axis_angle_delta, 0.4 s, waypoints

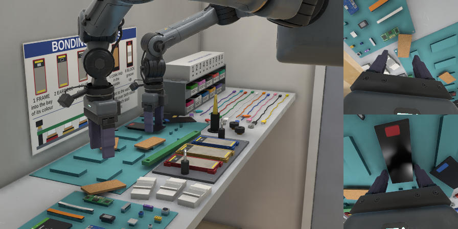R 560 -160 15, 0 1 -100, 3 -100 -1, 71. L 442 341 112, -1 0 -100, 82 -57 0, 67. Base. Camera -133 1186 476, 40 -87 -27, -91 -42 0

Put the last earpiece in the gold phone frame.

right position: 0.0 0.0 0.3; rotation: 0.83 -0.17 -0.53 0.1; gripper: 6.8
left position: 0.0 0.0 0.0
base: 0.0 0.0 0.0
